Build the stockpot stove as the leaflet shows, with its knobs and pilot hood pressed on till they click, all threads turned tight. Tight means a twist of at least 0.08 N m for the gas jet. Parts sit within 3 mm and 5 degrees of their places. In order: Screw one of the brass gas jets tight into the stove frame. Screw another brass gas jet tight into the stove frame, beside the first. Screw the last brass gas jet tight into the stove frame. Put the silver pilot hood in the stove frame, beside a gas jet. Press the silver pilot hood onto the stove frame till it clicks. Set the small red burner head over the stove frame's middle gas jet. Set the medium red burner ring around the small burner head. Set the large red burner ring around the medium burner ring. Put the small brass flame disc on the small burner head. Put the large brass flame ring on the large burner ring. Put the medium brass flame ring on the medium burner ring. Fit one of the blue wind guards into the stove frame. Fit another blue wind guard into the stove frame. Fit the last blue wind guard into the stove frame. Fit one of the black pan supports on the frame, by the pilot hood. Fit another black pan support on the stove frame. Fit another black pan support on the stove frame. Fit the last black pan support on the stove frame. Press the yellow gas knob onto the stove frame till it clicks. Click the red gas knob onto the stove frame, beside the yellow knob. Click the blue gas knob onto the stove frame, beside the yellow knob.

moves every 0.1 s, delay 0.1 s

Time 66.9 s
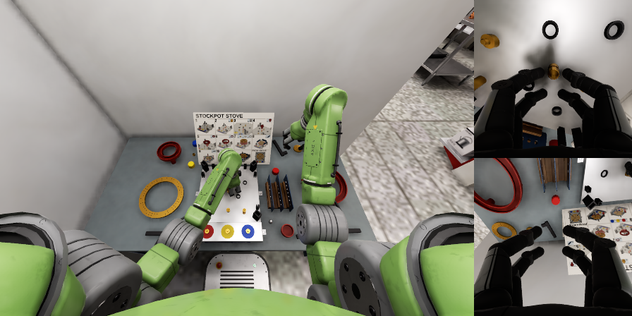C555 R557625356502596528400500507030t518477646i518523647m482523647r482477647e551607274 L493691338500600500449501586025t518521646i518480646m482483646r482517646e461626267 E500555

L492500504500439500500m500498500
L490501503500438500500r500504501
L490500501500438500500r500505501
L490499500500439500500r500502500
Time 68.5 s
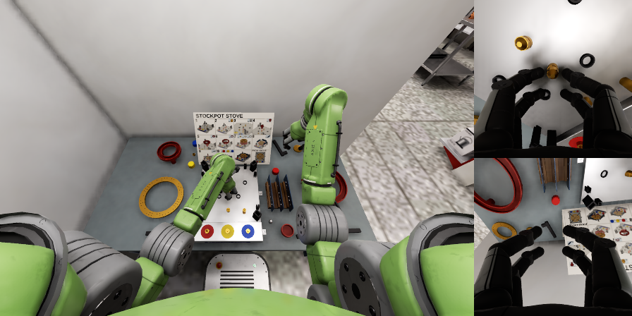C555 R557625356502596528400500507030t518477646i518523647m482523647r482477647e551607274 L486691332500600500570500429024t518520646i518479647m482480646r482520646e458614262 E500555

L508500497500438500500
L508499498500443500500
L505499499500463500500
L502499499500485499500
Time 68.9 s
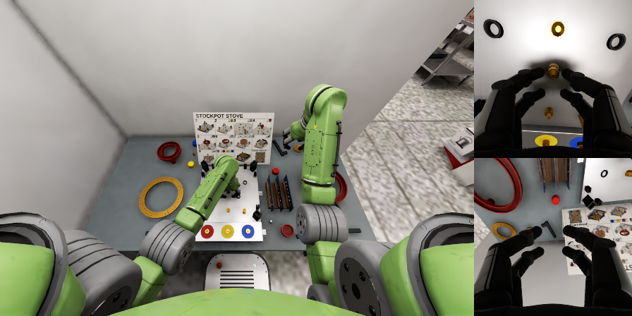C555 R557625356502596528400500507030t518477646i518523647m482523647r482477647e551607274 L490691331499600500599501514024t518520646i518479647m482480646r482520646e459611262 E500555

hold
hold
L499500499500502500500t500498500i500503500m500502500r500498500
Lt500496500i500505500m500504500r500496500e500503500
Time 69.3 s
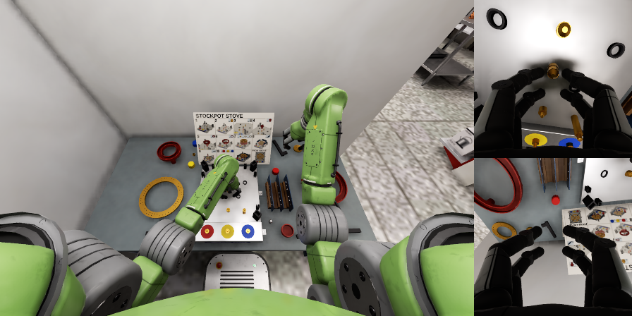C555 R557625356502596528400500507030t518477646i518523647m482523647r482477647e551607274 L490691331500600500598500520024t518520646i518480647m482480646r482520646e459610263 E500555

L500499499500502500500t500496500i500505500m500504500r500496500
L500499499t500496500i500505500m500504500r500496500
L500499499500502500500t500496500i500505500m500504500r500496500
Lt500496500i500502500m500504500r500496500
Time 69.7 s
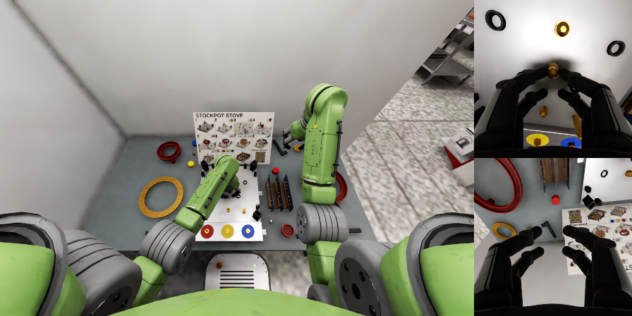C555 R557625356502596528400500507030t518477646i518523647m482523647r482477647e551607274 L490690331500600500598500518014t518515646i518485647m482485646r482516646e459610262 E500555

L500499499500503500500t500498499i500504498m500502499r500498499
L499499499500507500500t500493497i500513495m500509496r500491496
L496500499501520500500t500488494i500520490m500516492r500484492
L493499500501535500500t500487494i500523489m500517492r500483492
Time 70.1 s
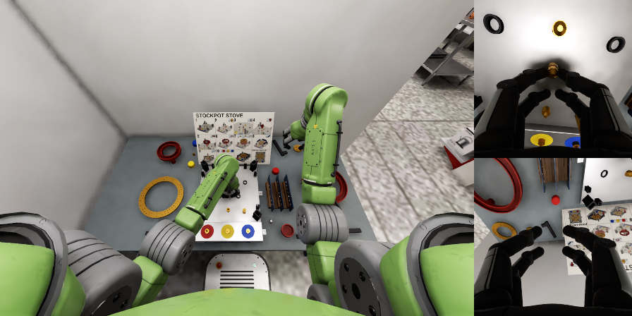C555 R557625356502596528400500507030t518477646i518523647m482523647r482477647e551607274 L490690331500600500600500509011t518513646i518486647m482491644r482509644e459610263 E500555

L492499501500548500500t500486494r500487494
L492499502500556500500i500522490
L492499504500559500500
L493499506500560500500
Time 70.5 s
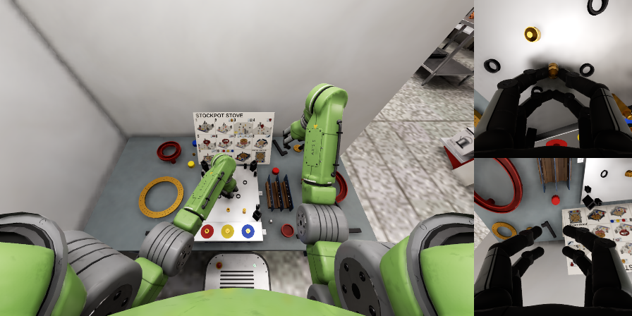C555 R557625356502596528400500507030t518477646i518523647m482523647r482477647e551607274 L487691332500600500588500452010t518513646i518487646m482494643r482506643e458613262 E500555

L495499507501560500500
L497499508501560499500
L499499508500560500500
L501499508500560500500
